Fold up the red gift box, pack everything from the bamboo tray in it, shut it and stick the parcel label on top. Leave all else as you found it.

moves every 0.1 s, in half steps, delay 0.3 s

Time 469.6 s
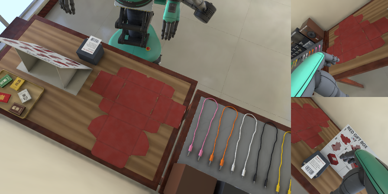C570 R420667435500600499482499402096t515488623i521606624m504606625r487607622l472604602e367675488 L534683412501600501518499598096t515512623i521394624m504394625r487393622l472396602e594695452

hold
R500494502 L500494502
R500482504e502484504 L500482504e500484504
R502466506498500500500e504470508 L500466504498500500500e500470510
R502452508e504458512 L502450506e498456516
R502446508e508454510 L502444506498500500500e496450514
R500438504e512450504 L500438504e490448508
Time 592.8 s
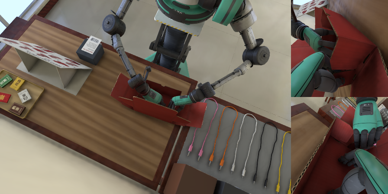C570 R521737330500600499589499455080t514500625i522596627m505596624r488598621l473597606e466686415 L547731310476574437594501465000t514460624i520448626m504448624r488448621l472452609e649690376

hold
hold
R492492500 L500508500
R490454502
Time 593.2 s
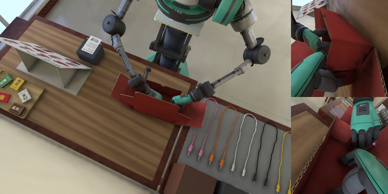C570 R521737330500600499589499455080t514500625i522596627m505596624r488598621l473597606e466686415 L547731311474570434594502465000t516461625i524449626m504448624r488448621l473452609e650690377

R490418500t501506501 L500506500
R490404506t500489498i500502498m500503500
R482412512498498498500t500488498i500502498
R474428519498496494500i500503498 Lt507476490i496519491m501502499r499501500l501500500
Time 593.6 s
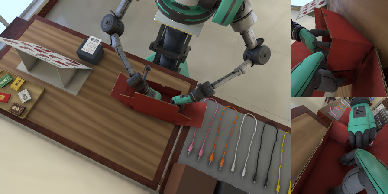C570 R520734330500600500589500455072t515507626i521596627m504594625r488598622l473597606e464685415 L547731311474570434594502465000t516461624i524448626m504448624r488448621l473452609e651690377

R457454527496496490500i500504498e459488533
R445476535496494484500t500499500i500504498
R433496542493492480500i500504498 Li499518492m500503499r500502499
R433506542491492480500i500504498 L502506500
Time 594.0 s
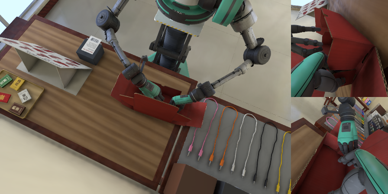C570 R516715333502600498590497456083t515497624i521594628m504597625r488598622l473597606e459680417 L547731311474571434594502465000t516460624i521448626m504448624r488448621l473451609e651690377

R453508529494494486500i500504498
Ri501504498
Ri501504498
Ri501504498
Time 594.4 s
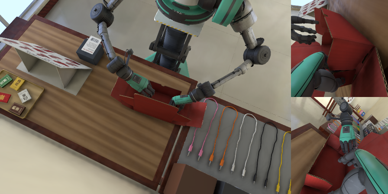C570 R504714341515599492591483461083t515497624i520593628m504597625r488598622l473597606e451682428 L547731311474571434594502465000t515460624i522448626m504448625r487448621l472451609e651690377

Ri500504498
Rt502501501i500506497
Rt524513501i501516494m500507500r500502500
Rt551542492i503532485m500522499r499512498l498505498
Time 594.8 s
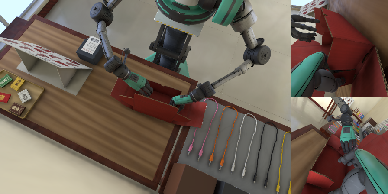C570 R503714341516598492591482462083t515497624i521593628m504597625r488598622l473597606e450682431 L547731311474571434594502465000t515460624i522448626m504448625r487448621l472451609e651690377

Rt556568473i505540477m500539491r497531490l494510494
Rt529582456i505533475m501541483r496538482l490521485
Rt492571457i503518483m501529483r496532480l490522482
Rt479543472i501509490m501513490 Lt507477490i497519491l503501499
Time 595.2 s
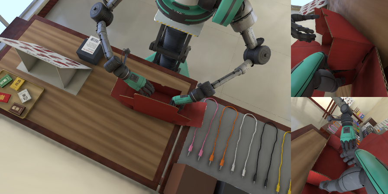C570 R503714341516598492591482462083t540510625i522610622m504605626r487601621l473597606e450682431 L547731311474571434594502465000t515460624i522448626m504448625r487448621l472451609e651690377

Rt484517490i500504495m500509491r499508492l496506493
Rt491504499i500499500l498502497
R488510506500498502500t496501501i500500499l499501498 Lr501501500l501499500
R463532523494494504500i500499500l500502497
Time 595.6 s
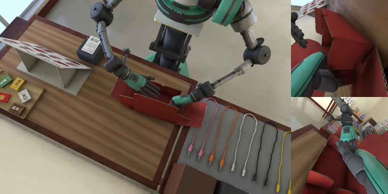C570 R503714341516598493591482462029t561601575i527643598m505648608r483643600l461621588e450682431 L547731311474571434594502465000t515461624i522448626m504448625r487448621l473451609e651690377

R441550536490490504500t500501499i501504495
R437556538490490504500l500501499
R449550529492490502500
R466544519496494502500
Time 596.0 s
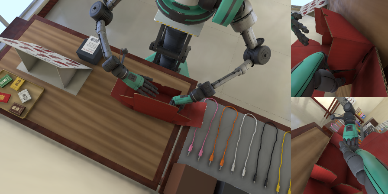C570 R500717343515599492592483464028t555603576i526640602m504653602r483645597l460622586e449683433 L547731311474571434594502465000t516461624i523448626m504448625r488448622l473451609e651690377

R482540510498496502500i500503496
R494536506
R498530502 Li496520490
hold
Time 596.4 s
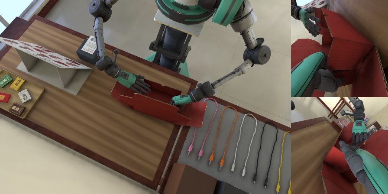C570 R489728349514598486594483471028t556604574i527641601m504653602r483645597l460623585e446685441 L547731311474571434594502465000t516461624i523448626m504448625r488448622l473450609e651690377

R500506500
Ri501502496
Ri501503496
Ri501503495
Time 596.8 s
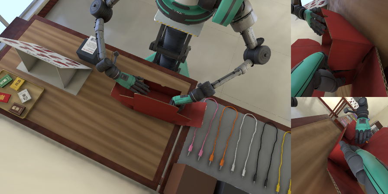C570 R489732349514598486594483471028t556604574i526642600m504653602r483645597l460623585e447687442 L547731311474571434594502465000t516461624i522448626m504448624r488448622l473450609e651690377

R498504494i501502495
R496506486
R496506482502500500500i501501497
R494504482i500501500
R494504482504502500500i500500502
R494506482504502498500t499500500
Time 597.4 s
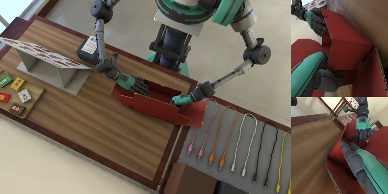C570 R488733348514598486594483471029t556604574i527643595m504653602r483645597l460623585e448687441 L547731311474571434594502465000t516461624i522448626m504448624r488448622l473450609e651690377

R498506488i500498502
Rt498501500i500499500
Ri500499500
hold
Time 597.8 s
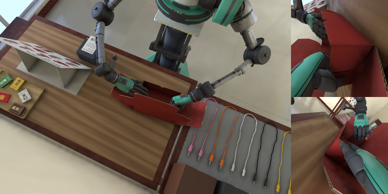C570 R487734345515598489594482470030t556604574i527644596m504653602r483645597l460623585e450687437 L547731311474571434594502465000t516461624i522448626m504448624r488448622l473450609e651690377

hold
Rt500500501
R500502500502502500500i500500501
R500504500
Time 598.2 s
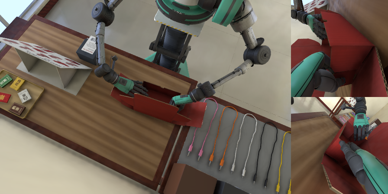C570 R487734344515598489594482470028t556604574i527643596m504653602r483645597l460623585e450687436 L547731311474571434594502465000t516461624i522448626m504448624r488448622l473450609e651690377

R500506500502502500500
R500508500502500500500
R500508500t499500500
R500506500502500502500
hold
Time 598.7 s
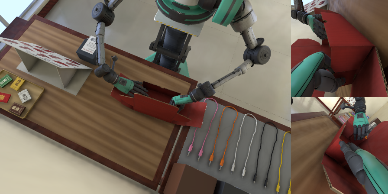C570 R487735344515598490593482469029t556604575i527644596m504653602r483645597l460623585e450687436 L547731311474571434594502465000t516461624i522448626m504448624r488448622l473450609e651690377

hold
R500510502502500500500t498501500l500499501e498496498
R502514502504502500500
R500514502i501498502
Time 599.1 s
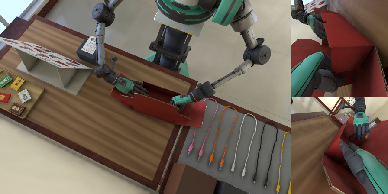C570 R487735344516598490593482469030t555604574i526644596m504653602r483645597l460623585e450687436 L547731311474571434594502465000t516461624i522448626m504448624r488448622l473450609e651690377

Rt499500500
hold
Rt500500501i501498503l499498503 Lt508477491i497520491r500502499l500499500
Rt499501500l499497503
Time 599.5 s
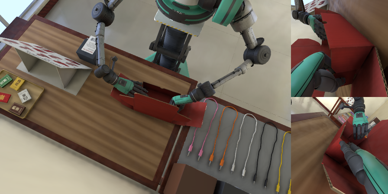C570 R487736344517598491593481468029t555604574i526644595m504653602r483645597l461624584e450687436 L547731311474571434594502465000t516461624i522448626m504448624r488448622l473450609e651690377

Ri502498503l499497504 Lt504488496i498510496m500502499r500501500
Rt499500500i502497504l499496504 Lt500501500i501501500m500501500r501500500l501501500
Rt501500500i502497503 Li502499500m500499500r500499500l501500500
Ri502498503l499498503 Lt501501500i501499500m500498500r500498500l500499500
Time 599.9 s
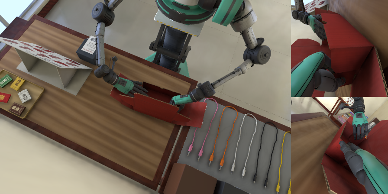C570 R487736344517598491593481468029t555604574i526645596m504653602r483645597l460624584e450687436 L547731311474571434594502465000t515460625i520448626m504448625r488448621l473450609e651690377

Rl499497503 Lt501501500i501497500m500497500r500497500l500497500
Ri502497503 L500504498t501501499i501492501m500496500r500496500l500497500
Ri501495505 Lt501507499i501490498m500491500r500491500l500487500
Ri501495505 Lt500514499i500484498m500487501r500488500l500482500
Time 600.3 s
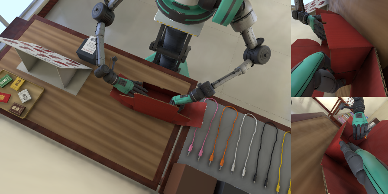C570 R487736344517598491593481468030t555604575i527645595m504653602r483645597l460624584e450687436 L547732311474571435594502465002t515464625i522449626m504446625r488447622l473449609e651690377

Lt500511500i499488498r500488500l500485500
R500512502504500504500i501497503 Lt500505500i499490500l500491500
Lm500498500l500497500
Lt500499500
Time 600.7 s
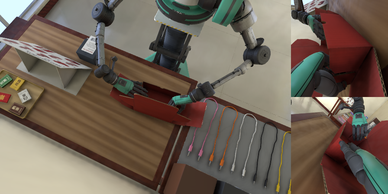C570 R487736344517598491593481468028t556604574i527642598m504653602r483645597l460622585e450687436 L547732311475571435594502465022t515473624i522438625m504435625r488436622l473434609e651690377

Ri500498503
Rt499500500l500497503
Ri500499502 L502476502
Ri501499501l500497503 L504434508
Ri501499501l500498503 L508404512
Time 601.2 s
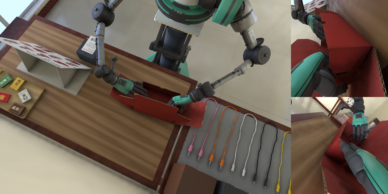C570 R487736344517598491593481468028t556604574i527642598m504653602r483645597l460623585e450687436 L547732311475571435594502465029t515475624i521431625m504431625r488431622l473429609e651690377

Rt499501499 L514400516504498500500
Ri501499501 L526418513510496500500
Rl501497504 L540440509518492502500
Rt498501500i501499501 L556464505524490501500
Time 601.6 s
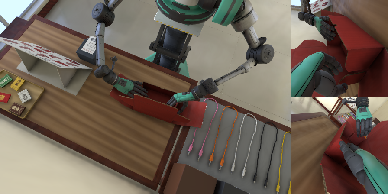C570 R487736344517598491593481468029t555604575i526643598m504653602r483645597l460622585e450687436 L548721312474571435594502465029t515475624i521431625m504431625r488431622l473429609e653686376

L570482502530486501500
Rt499501500i501500501l500497503 L576494500534486501500
L580502500534484503500
Rl500497503 L572502502532488503500e528344505
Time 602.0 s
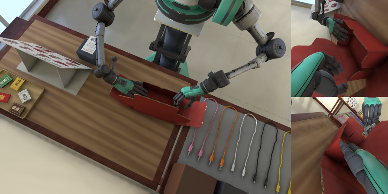C570 R487736344517598490593481468029t555604574i527643597m504653602r483645597l460624584e450687436 L555708315477578441595506470029t515475624i521431625m504431625r488431622l473429609e660675376

Rt498501500i501497503l500497504 L560502502528488501500e506330492
Rt500500499i501496504 L554498497524488499500
Rt501500499i501495505 L552502499524488501500
Rt497502499i502497502l500498503 L564506498526488505500
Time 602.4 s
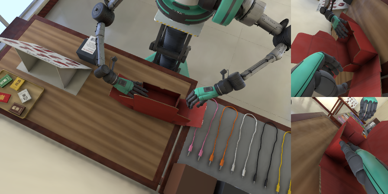C570 R487736344517598491593480468030t555604575i527646594m504653602r483645597l460623585e450687436 L570708317480589458597513481029t515475624i521431625m504431625r488431622l473429609e669653379

Rt499501499i501494506l500497503 L574512496526486509500
Rt501501498i502498501 L574520492522486515500
R500516504i502499500l500496504 L566528490517486520500e515510526
Rt499502497i502500498l500497502 L548528491508490518500e510520516
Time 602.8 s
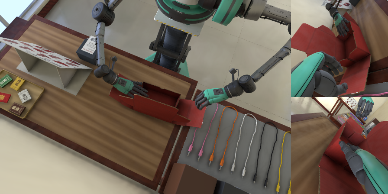C570 R487735344518598490593480468029t555604575i527644597m504653602r483645597l460623585e451687436 L582708317482594472598517492029t515475624i521431625m504431625r488431622l473429609e669636380

Rt500501497i502500498 L530522493502494514500e508520512
Ri502499498 L522516493500496510500e508520512
Rt499501498i502500497l499498501 L520516495502496510500e510532514
Ri501498500l498498501 L520516493502496510500e510536514
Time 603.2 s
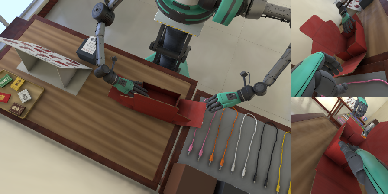C570 R487735344518598490593480469029t556603575i527643598m504653602r483645597l461622587e450687436 L595713316472594480596529504029t515475624i521431625m504431625r488431622l473429609e671636385

Rt496502499i500502497l498498500 L516516494500496510500e510538514
Rt496502500i499501500l499499499
Ri498501500l499500498
Rt498500501l499500498 L498502500
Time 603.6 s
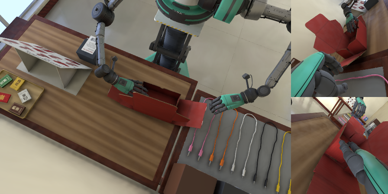C570 R487735344517598490593481469028t557604573i529642596m504653602r483645597l461622587e450687436 L599715315466592479593536507029t515475624i521431625m504431625r488431622l473429609e673642387

Ri499501499l499501497
Rt500499501i500501500l499501496
Rt498500501
Rt501500501i500499502l499501496 L498486496
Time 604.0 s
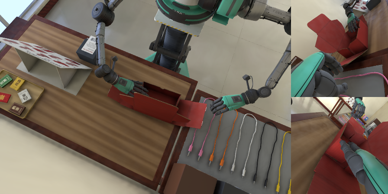C570 R488735344517598490593481469028t555605573i527644595m504653602r483645597l460623586e450687436 L600717314463591479592539508029t515475624i521431625m504431625r488431622l473429609e673645389

Rt500500501i500495506l500500499 L492456494500502496500
Rt499500501i500494507l501499502 L488430492502502494500
Rt501500500 L488420492502502492500
Rt501499500i500496506l501499503 L490434492502502494500
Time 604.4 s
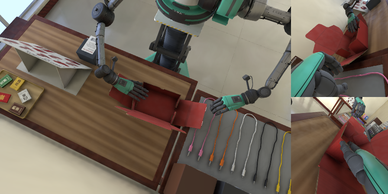C570 R487736344517598491593481468031t554604574i527648591m504653602r483645597l459624581e450687436 L600716314463591479592539508029t515475624i521431625m504431625r488431622l473429609e673645389

Rl501498503 L494464494
Rt501499500i500495506l500499502
Rt500501500i500493508
Rt501500500
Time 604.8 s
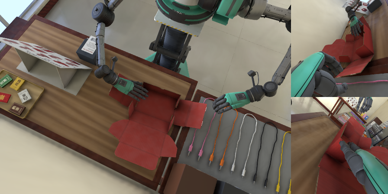C570 R487736344517598492593481468030t555604574i527645594m504653602r483645597l460623583e450687435 L598703313467592480594535507029t515475624i521431625m504431625r488431622l473429609e674642390

hold
L496498500
L492498500498504498500
Ri500495505 L482496500498508498500
